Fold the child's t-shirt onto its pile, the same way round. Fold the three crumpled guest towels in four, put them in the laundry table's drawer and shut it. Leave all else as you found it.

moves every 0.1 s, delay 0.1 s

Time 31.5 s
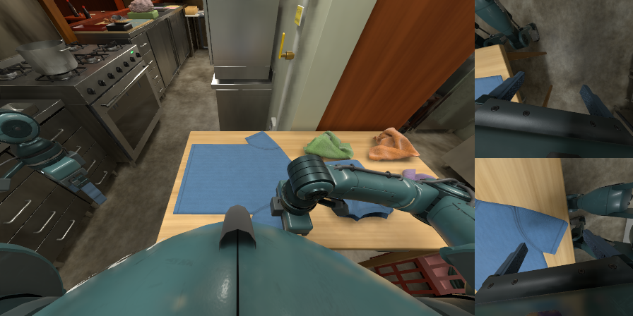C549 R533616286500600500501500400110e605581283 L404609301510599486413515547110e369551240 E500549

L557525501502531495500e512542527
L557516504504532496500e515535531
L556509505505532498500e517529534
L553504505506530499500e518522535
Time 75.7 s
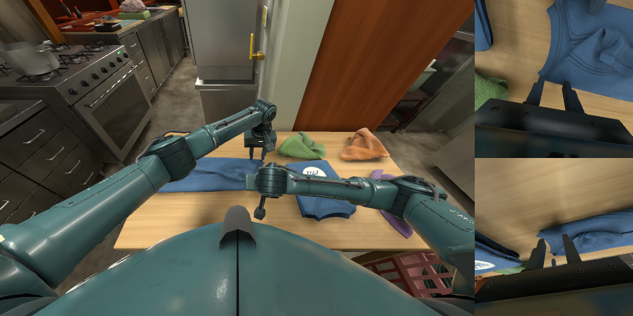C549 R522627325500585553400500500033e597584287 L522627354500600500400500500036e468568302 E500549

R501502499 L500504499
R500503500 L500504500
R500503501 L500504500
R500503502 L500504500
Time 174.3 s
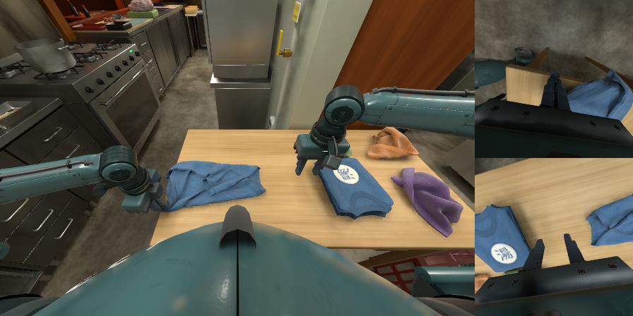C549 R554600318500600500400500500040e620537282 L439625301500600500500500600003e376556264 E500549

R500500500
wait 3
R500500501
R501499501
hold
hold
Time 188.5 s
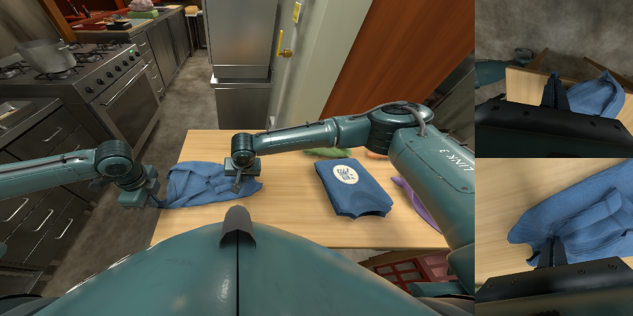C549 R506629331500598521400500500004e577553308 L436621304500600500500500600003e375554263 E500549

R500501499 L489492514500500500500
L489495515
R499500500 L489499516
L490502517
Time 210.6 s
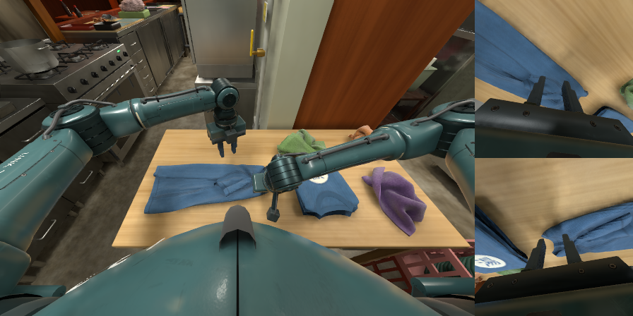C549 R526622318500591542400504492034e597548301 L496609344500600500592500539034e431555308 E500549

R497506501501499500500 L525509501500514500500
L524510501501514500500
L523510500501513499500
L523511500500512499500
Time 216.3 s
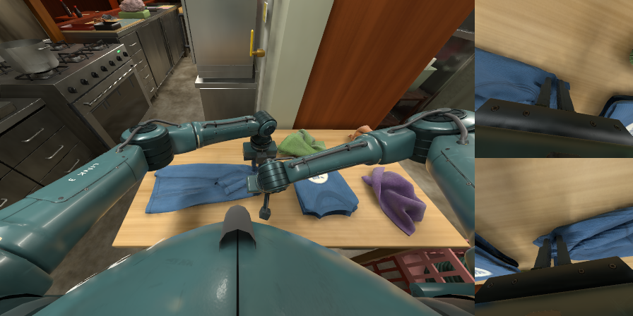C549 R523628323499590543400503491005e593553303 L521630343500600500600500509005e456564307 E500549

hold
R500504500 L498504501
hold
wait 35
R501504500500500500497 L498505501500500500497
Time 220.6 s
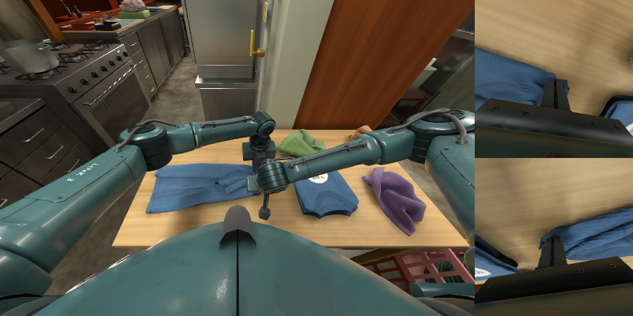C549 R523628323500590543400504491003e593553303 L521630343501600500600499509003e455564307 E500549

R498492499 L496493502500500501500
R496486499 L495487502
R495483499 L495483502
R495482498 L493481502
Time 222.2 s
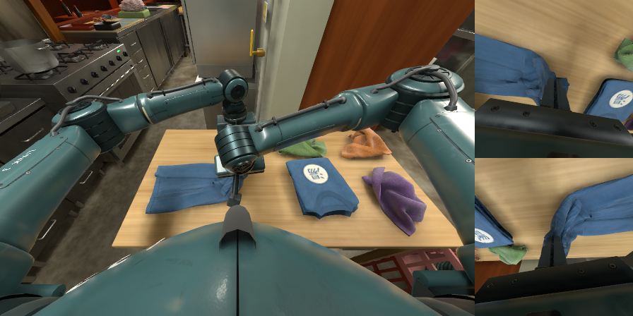C549 R504600318507590542401512491003e572538310 L501601342508600500599492509003e430553308 E500549

R488493498500500499500 L488493498500500499500e487494498
R493496499 L493496499
hold
hold
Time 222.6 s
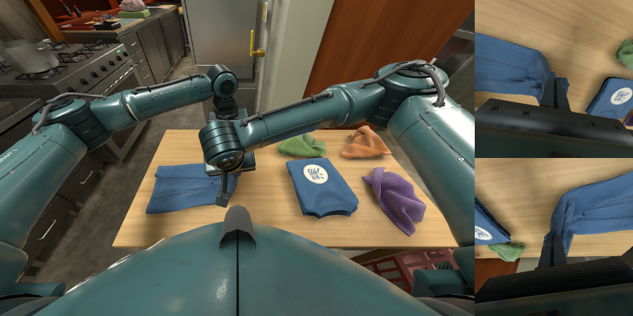C549 R500598317508590542401513491003e568537310 L498599342509600500599491509003e427551308 E500549

hold
hold
B500504500
B500510500
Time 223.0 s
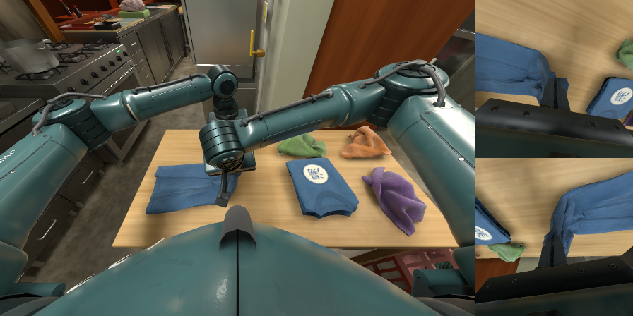C549 R500598317508590542401512491003e568537310 L498599342508600500599492509003e426551308 E500549

B500517500
B500524500
B500528500
B499531500
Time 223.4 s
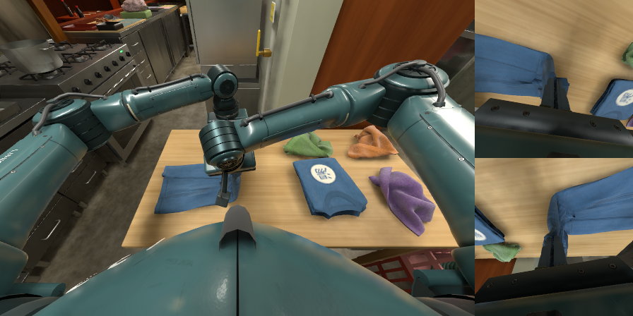C549 R500598317508590542401513491003e568537310 L498599342508600500599492509003e427551308 E500549

B499532500
B500531499
B500527500
B500522500
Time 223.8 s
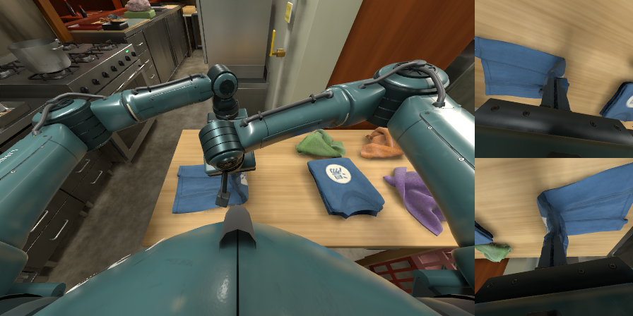C549 R501598317508590542401513491003e569537310 L498599342509600500599491509003e427551307 E500549

B500516500
B500510500
L501500500
hold
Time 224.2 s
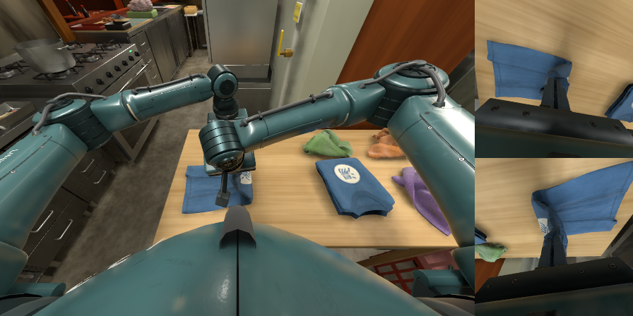C549 R501598317508590542401513491003e569537310 L498599342509600500599491509003e427551308 E500549

hold
hold
hold
R496501498 L496500498500500499500
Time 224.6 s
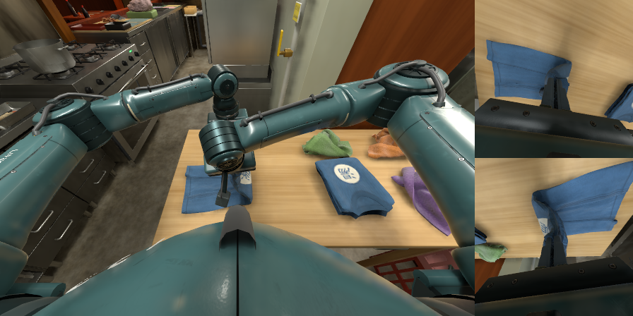C549 R500598317508590542401513491003e569537310 L498599342508600500599492509003e427551308 E500549

R492501496499500500500 L492501496
R488502495499500499500 L488502496500500498500
R487503495499500499500 L487503495500500498500
R486503495 L486504495500500498500
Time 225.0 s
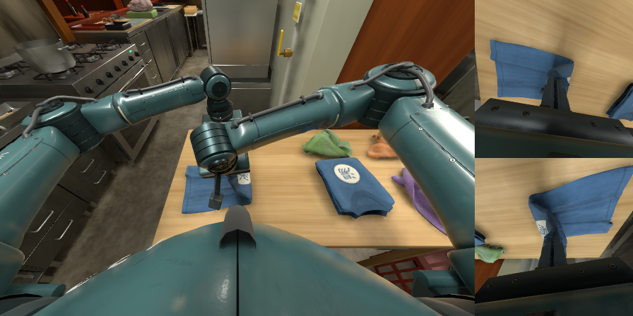C549 R496599315509591541401514491003e563538311 L493600340511599500599489509003e421553306 E500549

R486504495498500500500 L486504495500500498500
R485505494498500499500 L485505495500500497500
R484505494498500499500 L484506494499499497500
R483506495 L483506494499499497500
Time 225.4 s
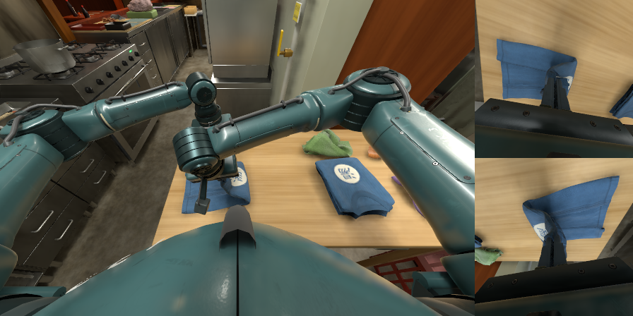C549 R489601313510592539401514491003e556540311 L486602338515599500598485510003e413555302 E500549

R484508495498500500500 L484506496500500497500
R484508495498500499500 L484508496500500497500
R483508496 L483509496500500497500
R483510497499500499500 L483509497
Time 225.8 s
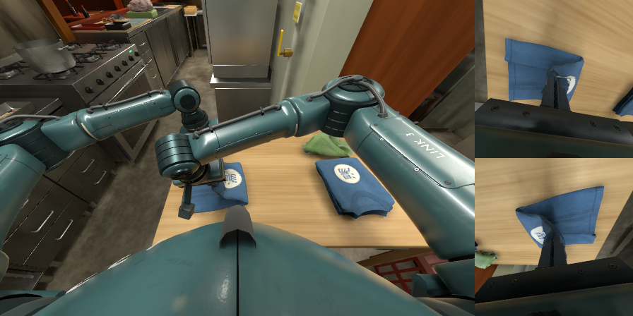C549 R482605311511592536402515491003e547543310 L479605336519598500598481510003e404557297 E500549

R484511498498500499500 L484511498500500498500
R485512498e482503496 L485512498500500497500
R485513498499500499500e481505495 L484513498500500497500
R485513498499500499500e483508495 L485514498500500497500
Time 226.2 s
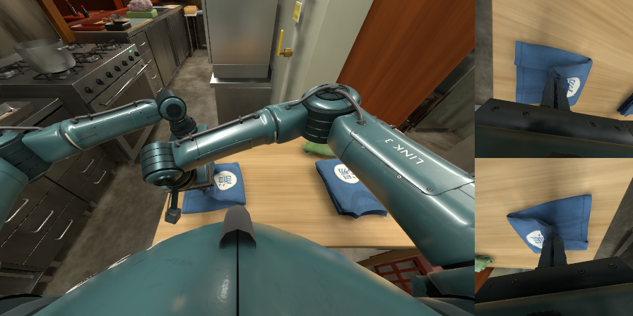C549 R475610310513593534402517491003e540546308 L472611335523597500597477509003e398560292 E500549

R486514498499500499500 L486514499500500498500
R487514499499500499500 L487513499500500498500
R488513499 L488513499500500498500
R489512499499500499500 L489513499500500498500
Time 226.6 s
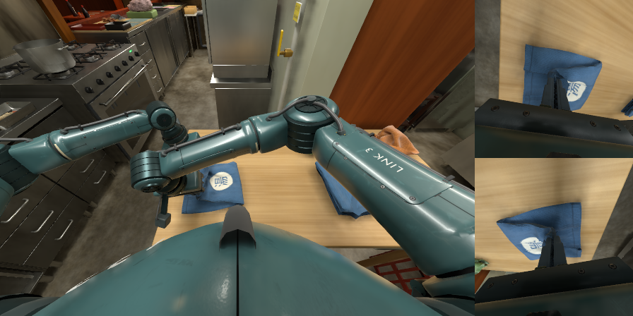C549 R469616309515593533402519491003e533550306 L466617334526597500596474509003e394562287 E500549

R489512499 L490512499500500497500
R491511499 L491511499500500497500
R492510499500500500500 L492511499
R493510499499500499500 L493510500500500498500
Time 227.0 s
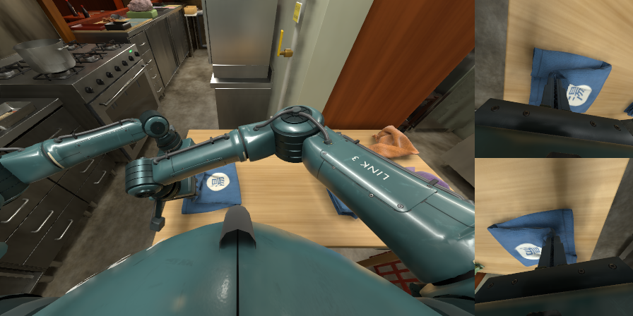C549 R465621309516593532402519491003e528553303 L462622334529596500595471509003e391564283 E500549

R494508499 L495508500
R497504500 L497505499
R499501500
L500500500
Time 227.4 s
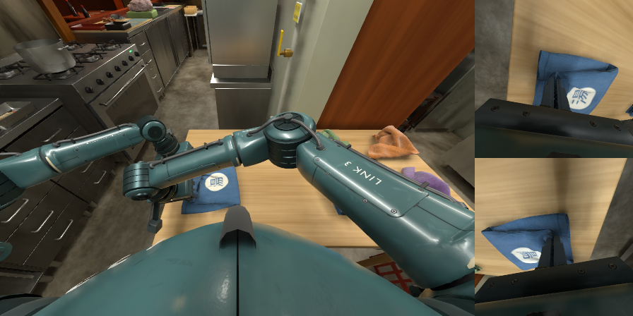C549 R463624309516594531403520490003e526554302 L460624333531595500595470509003e390565282 E500549

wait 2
R499500500500501501510 L499500500500500500510
R498500500500501501509 L498500500500500501509
R497500500500500501500 L497500500500500502500
R496500500500500502508 L497500500500500503508
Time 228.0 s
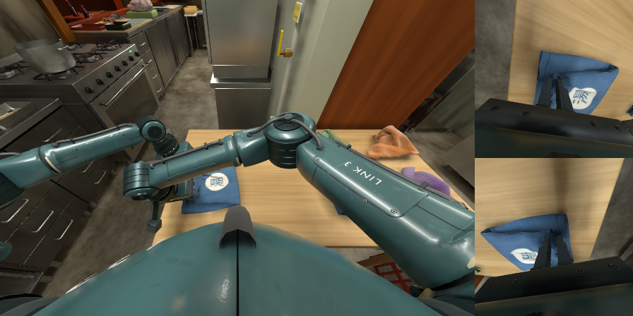C549 R463624309516594531402519491012e526555302 L460624333530596500595471509012e390564282 E500549

R496500500500500503500 L497500500500499504500
R497500500500500502515 L496500500500500503513
R497500500500500502500 L496500500500500503500
R496500500500500502505 L496501500500500503504
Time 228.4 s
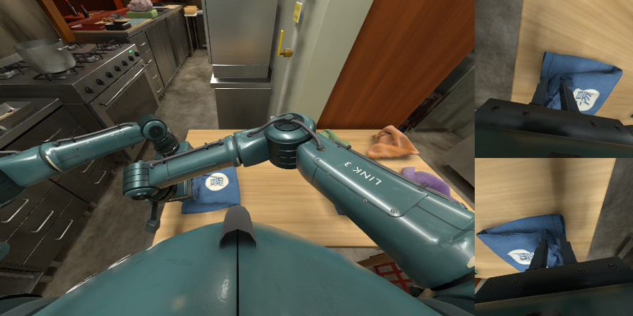C549 R461623309512594531402516491027e527555302 L458624334525597500596475510027e390564282 E500549

R497501500499500502500 L498501500500500503500
R497501500500500502500 L498500500
R498500500500500502500 L499500500500500502500
R498500500500500502500 L499500500500500503500
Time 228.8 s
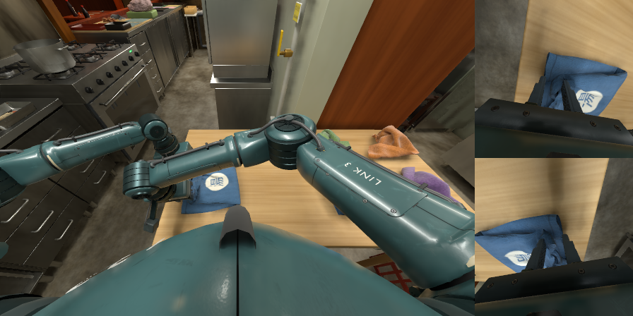C549 R460624309509595531401513491032e527555302 L457624334521598500597479510032e390564283 E500549

R497500500500500503500 L499500500500500504500e502496504
R496501500500500504500 L499500500500500504503e502496504
R496501500500500504500 L498500500500500504500e503497504
R495501500500500504503 L497500500500500505500
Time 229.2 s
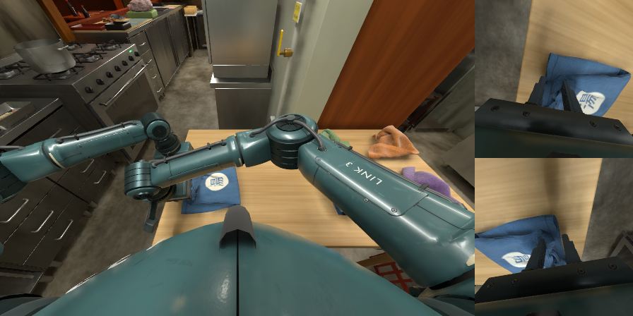C549 R458624309505595531401508491032e528556303 L457624333516599500598484510035e392562285 E500549

R494501500500500504503 L497500500500500505500
R494501500500500505500 L496501500500500505500
R494500500500500505500 L495501500500500506500
R493500500500500505500 L494501500500500506500
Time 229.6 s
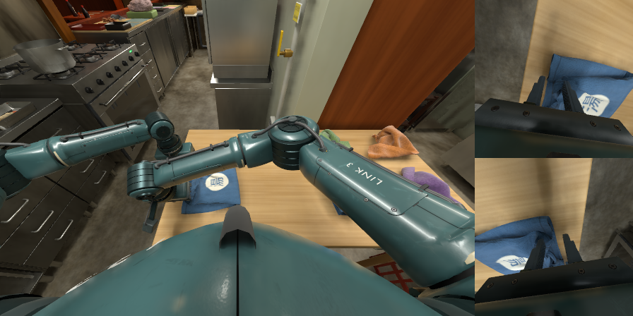C549 R456624309498595531400501491035e529557303 L455625333508600500599492510035e393562287 E500549

R492501500500500505500 L494501500500500506500
R491501499500500506500e502499501 L493501500500500506500
R490501500500500506500 L492501500500500506500
R489501500500500506500 L491501500500500506500
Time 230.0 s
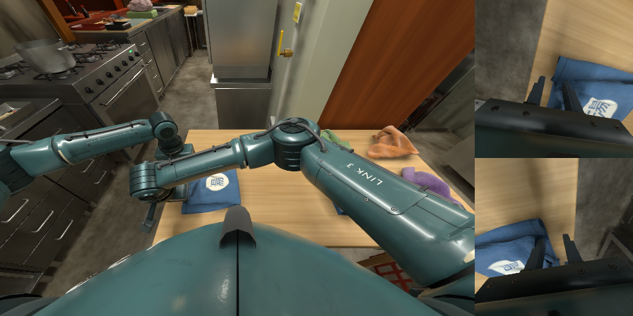C549 R452624309490595531401493491035e530557303 L452625333499600500599501510035e394561288 E500549

R487501499500500506500 L488501500500500506500
R487501498500500506500 L485501499500500506500
R488501498500500506500 L483502498500500506500
R491501499500500505500 L482502498500500506500
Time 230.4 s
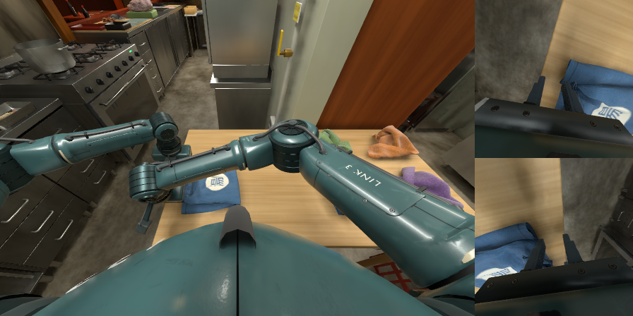C549 R447625308482593531402484491035e529559302 L446625333490599500599510510035e393560287 E500549

R495500500499500504500 L487500499500500505500
R498498499499500503500 L494499501
R500496499499500501500 L499496502
R501493500499500500500 L500493504
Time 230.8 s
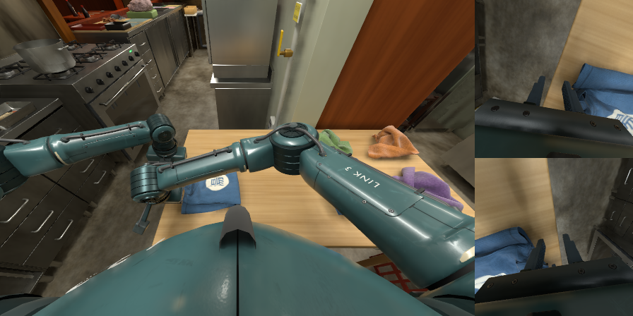C549 R444624308477593530403478491035e530560302 L442625333484599500598516510035e392559287 E500549

R502490500499499500500 L501491506500500499500
R502488500499499500500 L501490507
R503487500498500500500 L501488508500500499500
R504487499 L501487508
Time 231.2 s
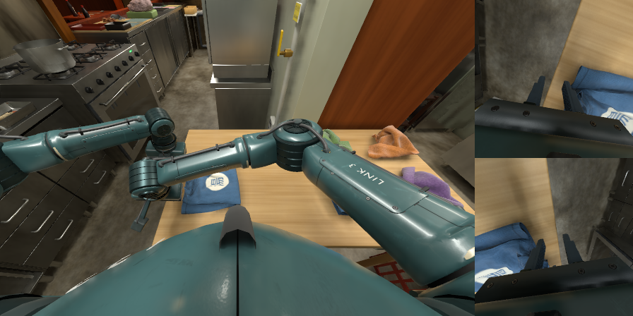C549 R445620308477593528403478491035e532558304 L442621336485599500598515510035e393558288 E500549

R504487500499500500500 L501487508
R505488500 L502487509500500499500
R505488500499500500500e506490504 L502488509
R504490500 L502489507
